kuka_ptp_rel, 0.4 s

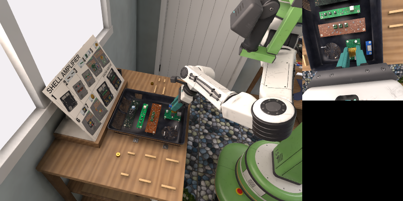R joints -94 86 113 136 -50 -67 115, 627 149 88, 37 8 -93, 23 -97 0, 23. Torso joints 422. Base. Camera 548 789 778, 21 -66 -72, -93 -37 7

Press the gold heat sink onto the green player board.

PTP_REL {A1 -0.07, A2 -0.90, A3 2.90, A4 -1.68, A5 2.37, A6 2.99, A7 2.32}
GRIP(11.8)
